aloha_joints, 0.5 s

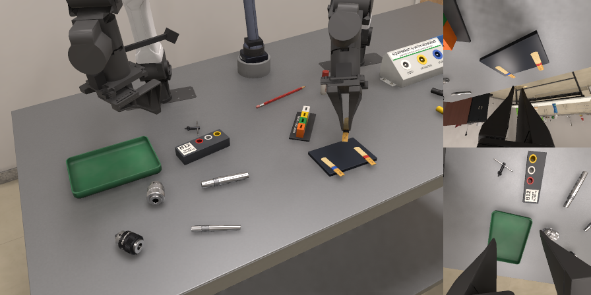R joints -17 11 85 86 88 40, 334 -346 154, -4 5 -100, 84 55 0, 75. L joints 36 18 100 24 100 -2, 449 53 77, 59 -22 -78, 53 84 16, 11. Camera 1050 -351 566, -77 17 -61, 26 96 -6
[0.633, 0.315, 1.743, 0.423, 1.740, -0.042, 0.15, -0.293, 0.198, 1.491, 1.506, 1.531, 0.696, 1.00]

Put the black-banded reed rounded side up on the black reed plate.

[0.599, 0.264, 1.908, 0.177, 1.700, 0.115, 0.14, -0.293, 0.198, 1.491, 1.506, 1.531, 0.696, 1.00]
